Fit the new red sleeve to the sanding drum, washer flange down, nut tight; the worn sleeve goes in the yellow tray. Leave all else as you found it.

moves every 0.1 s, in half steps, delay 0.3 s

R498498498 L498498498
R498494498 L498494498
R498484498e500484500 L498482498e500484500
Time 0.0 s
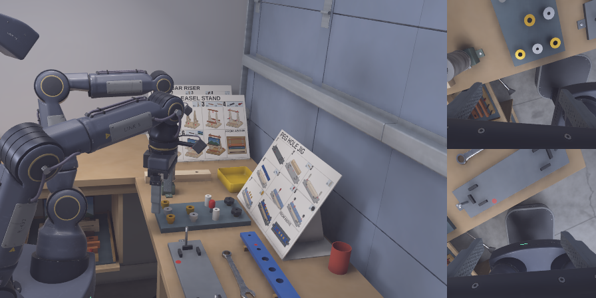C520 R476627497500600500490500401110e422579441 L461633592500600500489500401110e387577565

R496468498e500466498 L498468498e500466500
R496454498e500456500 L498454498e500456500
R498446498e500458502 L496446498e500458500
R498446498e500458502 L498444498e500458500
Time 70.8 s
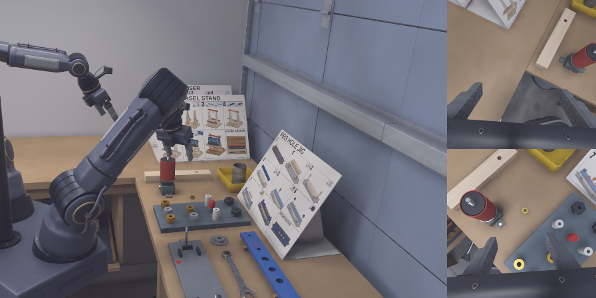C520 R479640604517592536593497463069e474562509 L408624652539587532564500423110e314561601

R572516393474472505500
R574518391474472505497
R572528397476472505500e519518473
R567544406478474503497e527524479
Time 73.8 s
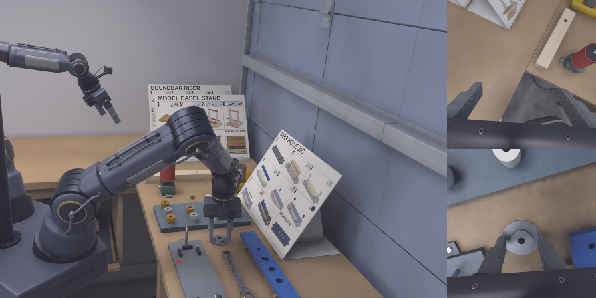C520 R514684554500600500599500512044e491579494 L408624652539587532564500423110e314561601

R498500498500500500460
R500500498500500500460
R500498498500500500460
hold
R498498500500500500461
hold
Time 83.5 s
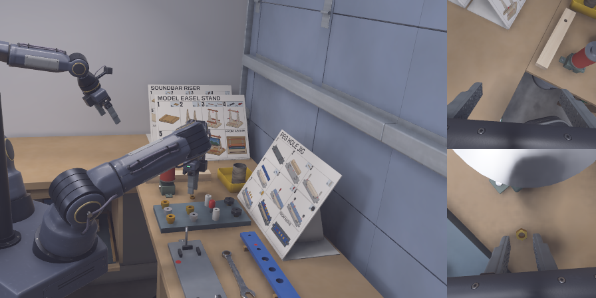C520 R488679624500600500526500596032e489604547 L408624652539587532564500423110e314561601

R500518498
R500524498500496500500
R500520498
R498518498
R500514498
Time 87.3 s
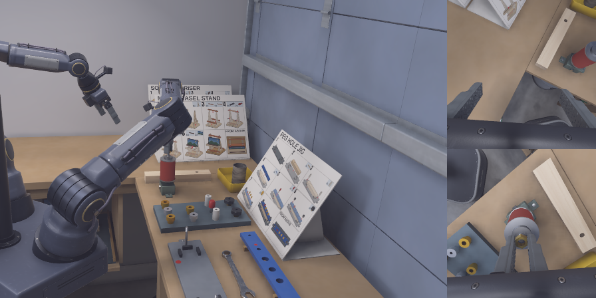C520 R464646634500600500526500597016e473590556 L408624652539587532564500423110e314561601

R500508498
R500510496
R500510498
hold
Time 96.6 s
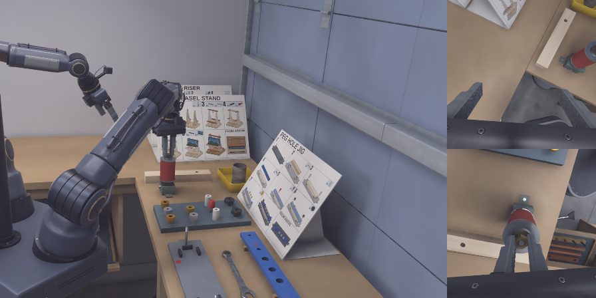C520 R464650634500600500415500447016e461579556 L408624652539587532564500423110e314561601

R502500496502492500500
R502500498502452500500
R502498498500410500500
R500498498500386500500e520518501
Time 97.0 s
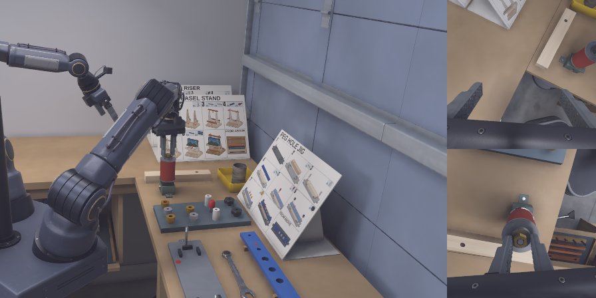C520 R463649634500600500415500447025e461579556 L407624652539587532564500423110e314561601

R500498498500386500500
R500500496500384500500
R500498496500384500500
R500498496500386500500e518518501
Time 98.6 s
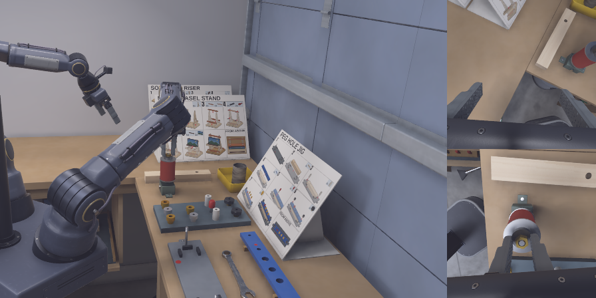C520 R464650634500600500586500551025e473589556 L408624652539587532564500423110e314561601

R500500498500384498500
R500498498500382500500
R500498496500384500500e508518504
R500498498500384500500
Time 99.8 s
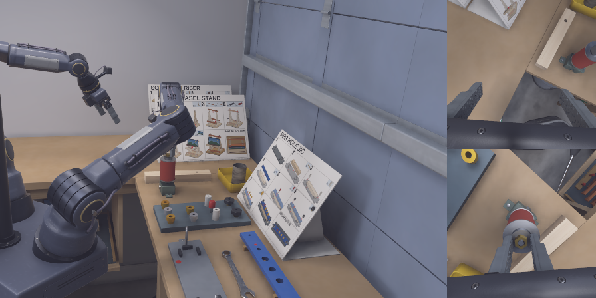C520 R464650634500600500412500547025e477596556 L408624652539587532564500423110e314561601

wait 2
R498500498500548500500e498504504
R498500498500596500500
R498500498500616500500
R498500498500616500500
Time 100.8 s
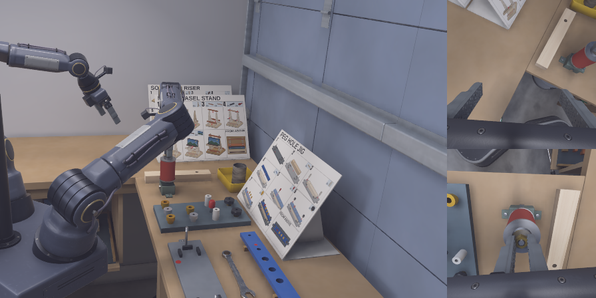C520 R464649634500600500468500595016e475593556 L408624652539587532564500423110e314561601

R498500498500616500500e492492500
R498500498500618500500
R498500498502618500500
R498500498502616500500
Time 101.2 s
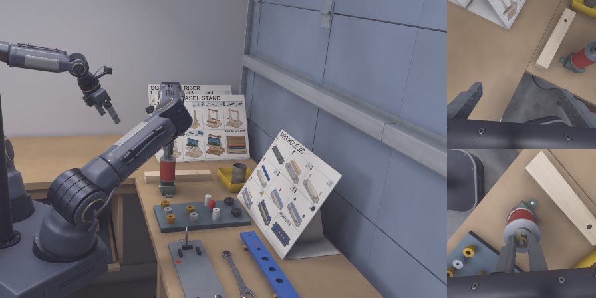C520 R464650634500600500550500587016e474590556 L408624652539587532564500423110e314561601

R498500498500618500500e490492502
R498500498500618500500
R498500498500616500500
R498500498500616500500
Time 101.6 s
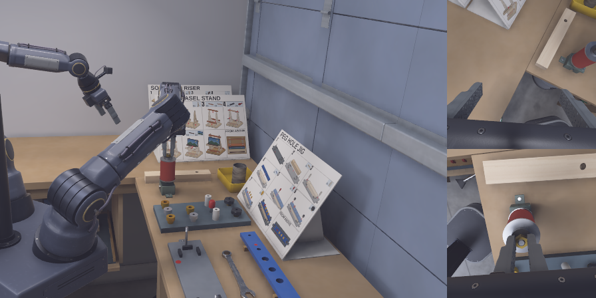C520 R464650634500600500598500518016e472587556 L408624652539587532564500423110e314561601

R498500498500618500500e490492502
R498500498502616500500
R498500498502616500500
R498500498500614500500
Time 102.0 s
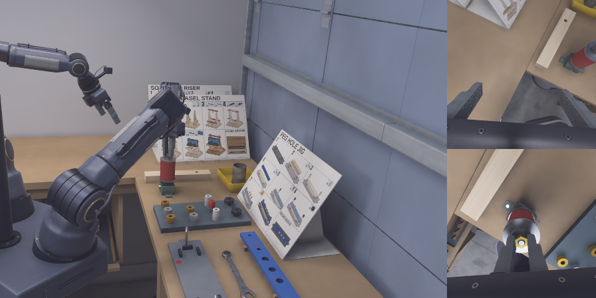C520 R464650634500600500578500437016e469584556 L408624652539587532564500423110e314561601

R498500498500616500500
R498500498500614500500e488494502
R498500498500616500500
R500500498500612500500
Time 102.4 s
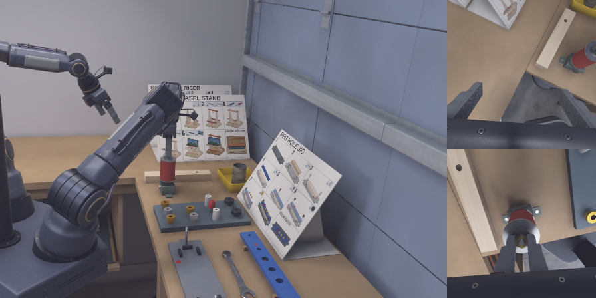C520 R464650634500600500503500400016e466582556 L408624652539587532564500423110e314561601

R500500498500582500500
R498500498500546500510
R498498498500520500509
hold
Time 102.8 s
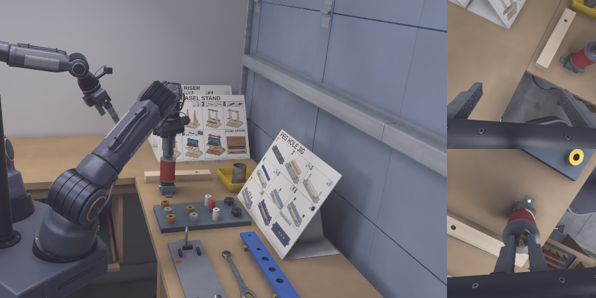C520 R464650634500600500429500430016e462579556 L408624652539587532564500423110e314561601

hold
R502500496500490500500
R502500496502452500500
R502498498502410500500e518514499
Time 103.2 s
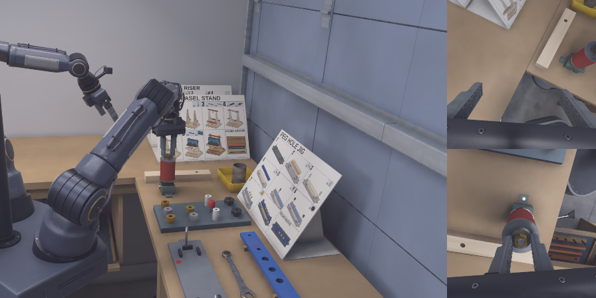C520 R463650634500600500415500447025e461579556 L408624652539587532564500423110e314561601

R500496498500388500500
R500500498500386500500
R500500496500382500500
R500500496500382500500e520518501
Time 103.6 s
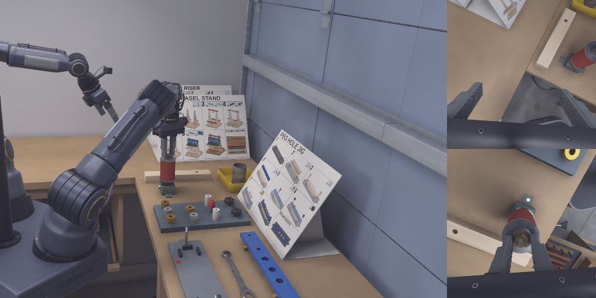C520 R464650634500600500438500422025e463580556 L407624652539587532564500423110e314561601

R500498498500382500500
R500498498500384500500
R500498496500382500500
R500498496500382500500e516520501
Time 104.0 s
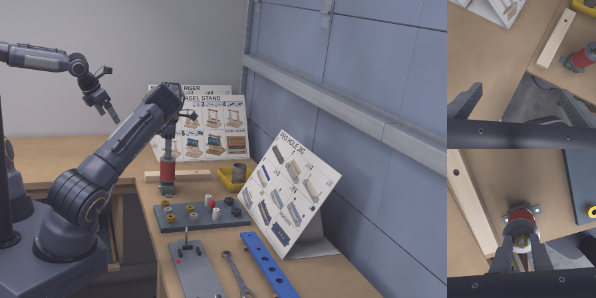C520 R464650634500600500528500404025e468583556 L407624652539587532564500423110e314561601

R500500498500386500500
R500500498500386500500
R500498498500384500500
R500498498500382500500e514520501
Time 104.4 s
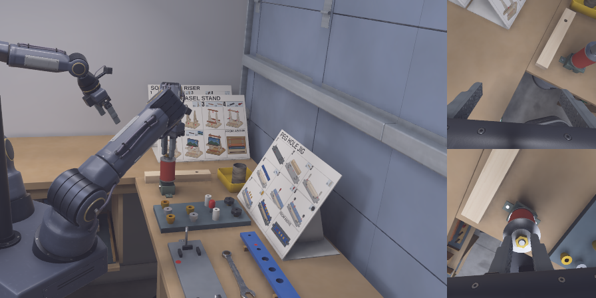C520 R464650634500600500586500449025e470585556 L407624652539587532564500423110e314561601

R500500498500384500500
R500500498500384500500
R500498496500386500500
R500498496502386500500e510514502
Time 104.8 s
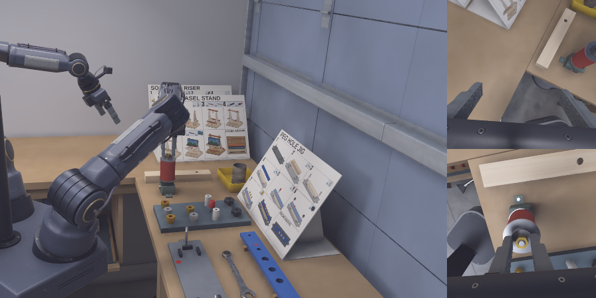C520 R464650634500600500595500532025e472589556 L407624652539587532564500423110e314561601

R498498498502382500500
R500500498500382500500
R500498498500382500500e508518506
R500498496500382500500
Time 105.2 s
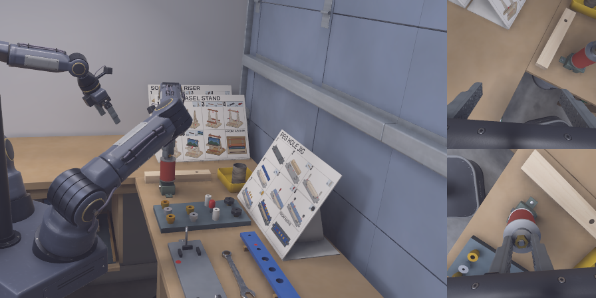C520 R464650634500600500539500592025e474591556 L407624652539587532564500423110e314561601

R500500498500384500500
R500500498500388500500e504516502
R500498498502420500500
R500498496502456500475
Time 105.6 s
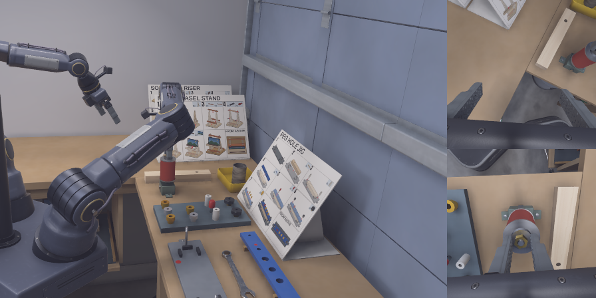C520 R464650634500600500456500590025e476594556 L408624652539587532564500423110e314561601

R500498498500482500500
R500498498
hold
hold
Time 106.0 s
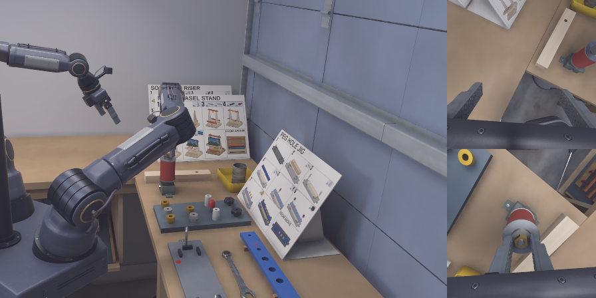C520 R464650634500600500413500549025e477596556 L408624652539587532564500423110e314561601

hold
R498498498500548500500
R498498498500596500500e496494500
R498498498500616500500
R498498498500618500500
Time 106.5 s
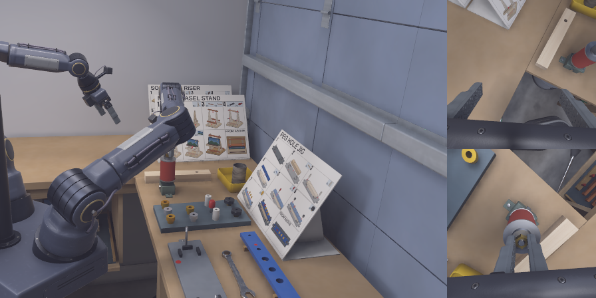C520 R464650634500600500412500547016e477596557 L408624652539587532564500423110e314561601

R498498498500618500500e492490500
R498498498500620498500
R498498498500616498500
R498498498500618500500e492490500
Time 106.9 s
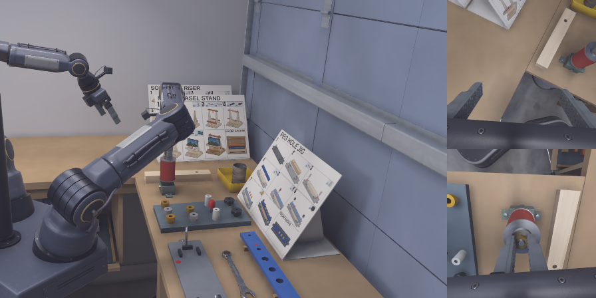C520 R464650634500600500468500595016e476594556 L408624652539587532564500423110e314561601

R498498498500616500500
R498498498500618500500
R498498498500618500500
R498498498500618500500e490490500
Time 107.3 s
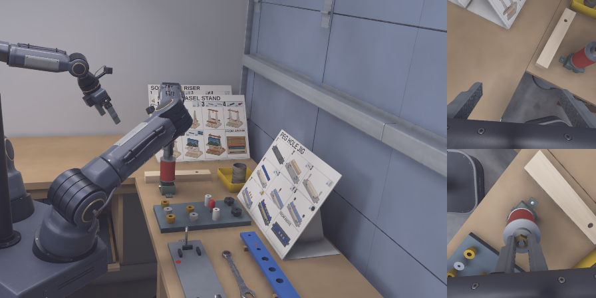C520 R464650634500600500553500585016e474591556 L408624652539587532564500423110e314561601

R498498498500616500500
R498498498500620500500
R498498498502618500500
R498498498502618500500e490490502
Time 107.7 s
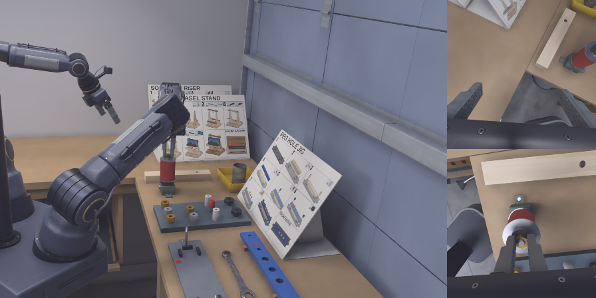C520 R464650634500600500599500516016e472588556 L408624652539587532564500423110e314561601

R498498498500618500500
R498498498500618500500
R498498498500616500500
R500498498500614500500e488492502
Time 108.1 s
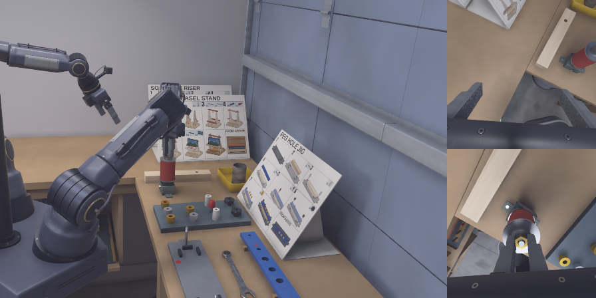C520 R464650634500600500576500435016e469585556 L408624652539587532564500423110e314561601

R500498498500594500500
R500498498500574500500
R500498498500550500500
R500498498500526500500
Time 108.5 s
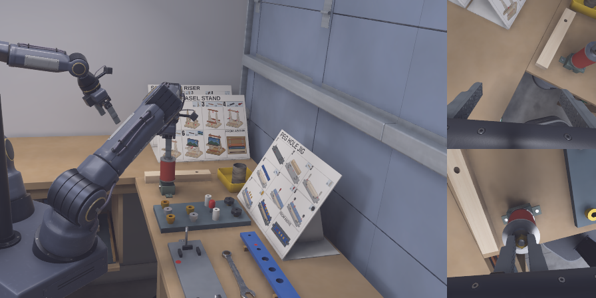C520 R464650634500600500500500400016e466582556 L408624652539587532564500423110e314561601

R500498498500512500500
hold
hold
R498498498502500500512
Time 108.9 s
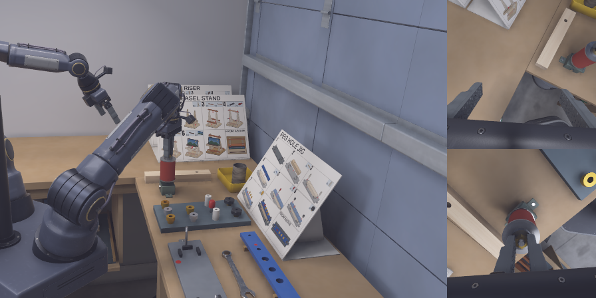C520 R464650634500600500463500407016e464581556 L408624652539587532564500423110e314561601

hold
hold
hold
hold
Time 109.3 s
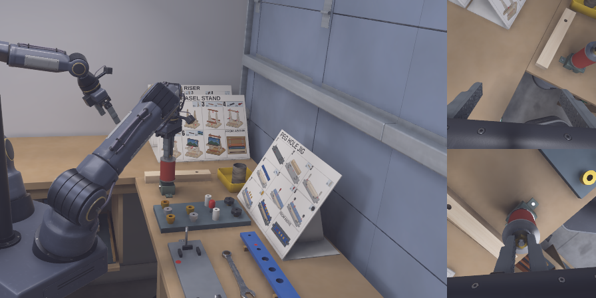C520 R464650634500600500461500408016e464581556 L408624652539587532564500423110e314561601

hold
R502496498
R502482496
R504468492500502500512
R515466469500506500500
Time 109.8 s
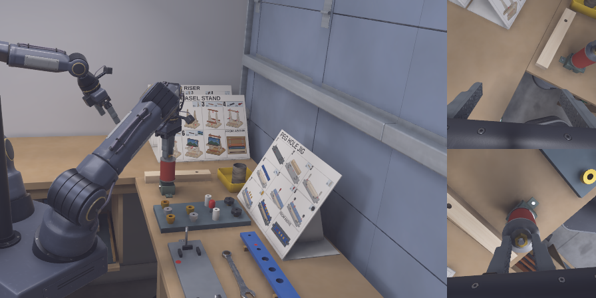C520 R463650634500600500461500408028e464580556 L407624652539587532564500423110e314561601

R528476441500512500500
R543490414500518500500e533462425
R552502398500520500500
R556508390500520500500
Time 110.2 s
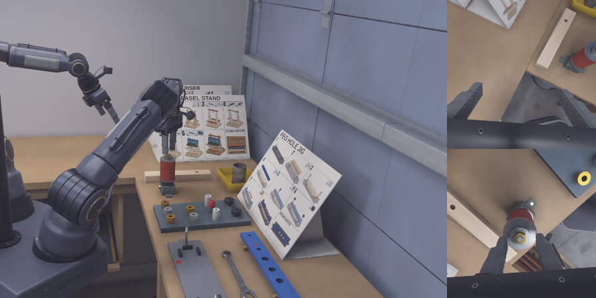C520 R465645632500600500459500409040e465578553 L407624652539587532564500423110e314561601

R554508390500522500500
R556508388498524500500
R556508390498522500500
R554508392500522500500e501476418
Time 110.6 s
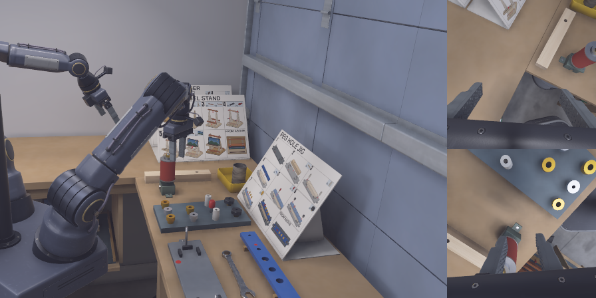C520 R475645612500600501447501415040e471569535 L408624652539587532564500423110e314561601

R554506390500522500500
R554506390498522500500
R556508390498522502500
R556510388500522502500
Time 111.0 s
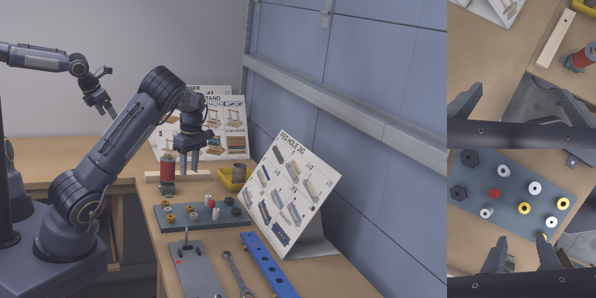C520 R487647589501600501434501425040e471562516 L408624652539587532564500423110e314561601

R556508388500522500500
R554506390500522498500
R554508390500522500500
R554508392500522500500
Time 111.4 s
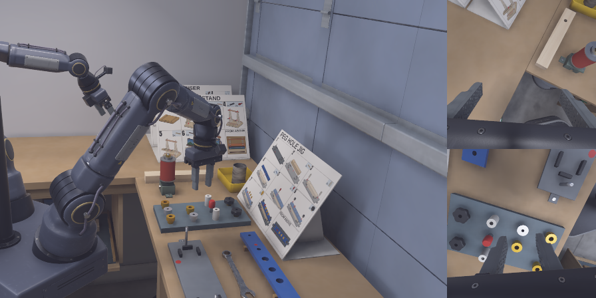C520 R499649566500600500422500437040e468558501 L408624652539587532564500423110e314561601

R554508390498522500500
R554508392498522500500
R554514392500522500500
R548530402500520500500
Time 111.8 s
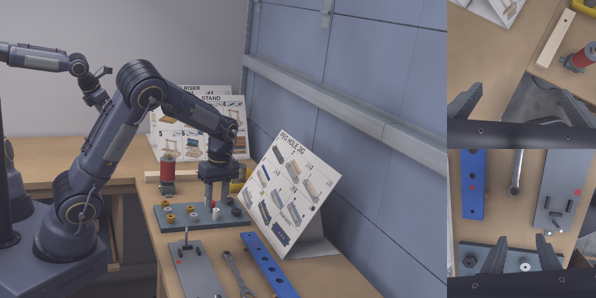C520 R511651542500600501413500450040e463555493 L408624652539587532564500423110e314561601

R541548416500516498500
R530562441498512498500e536522495
R515566465
R505556484500502500500
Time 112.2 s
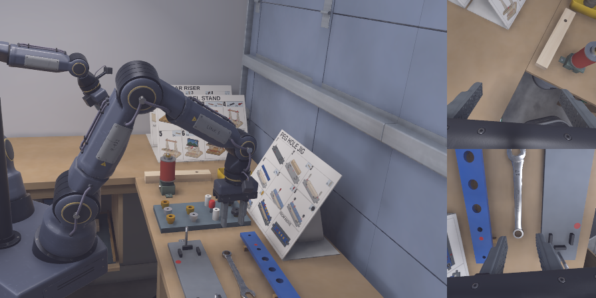C520 R522655520499600501406500465040e463556489 L408624652539587532564500423110e314561601

R500538494
R498518500
R498504500
hold
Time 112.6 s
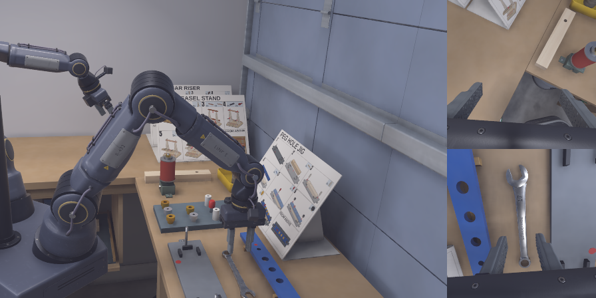C520 R527668512500600500405500470040e470560489 L408624652539587532564500423110e314561601

hold
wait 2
R496498502
hold
hold
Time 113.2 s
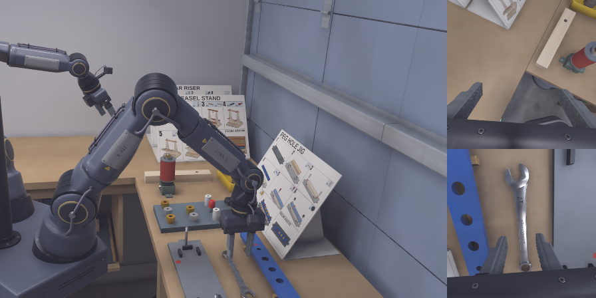C520 R527671512500600500405500470040e472561489 L408624652539587532564500423110e314561601

hold
R498514498500502500490
R498530498
R498546498
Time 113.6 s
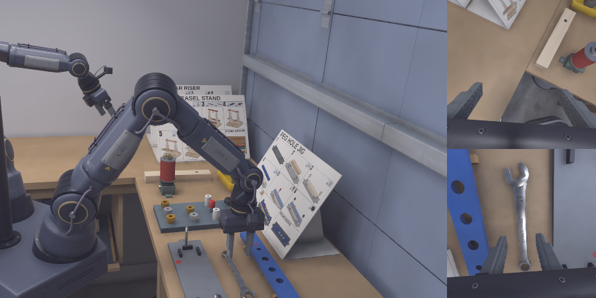C520 R527671512500600500405500470040e471561489 L408624652539587532564500423110e314561601

R498554496
R496546496500502500500
R498532496
R498522498
